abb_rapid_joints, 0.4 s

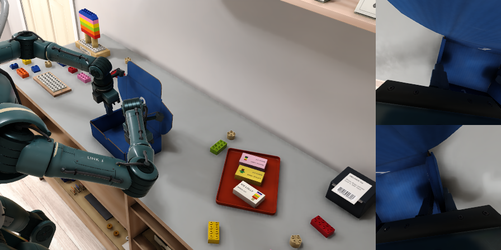R joints 58 30 -72 95 57 -88 62, 485 -116 30, 14 2 -99, -4 -100 -3, 24. L joints 79 25 -89 92 70 -89 66, 496 97 86, 14 11 -98, -2 -99 -11, 0. Torso joints 395. Base. Camera -123 -966 954, 55 57 -61, 73 -68 3
T_ROB_R: MoveAbsJ [58.1,30.5,-71.8,95.1,56.6,-87.7,61.6], vmax, fine, tool0;
T_ROB_R: g_MoveTo 24.1;
T_ROB_L: MoveAbsJ [78.5,25.1,-89.0,91.8,69.9,-89.0,65.6], vmax, fine, tool0;
T_ROB_L: g_MoveTo 0.0;
Set_torso [394.9];
Set_base [0.0,0.0,0.0];

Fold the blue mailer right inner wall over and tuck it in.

T_ROB_R: MoveAbsJ [58.2,30.5,-72.2,94.5,56.5,-88.4,61.2], vmax, fine, tool0;
T_ROB_R: g_MoveTo 12.4;
T_ROB_L: MoveAbsJ [78.1,25.0,-89.3,91.4,69.7,-88.5,65.4], vmax, fine, tool0;
Set_base [0.0,-0.1,0.0];
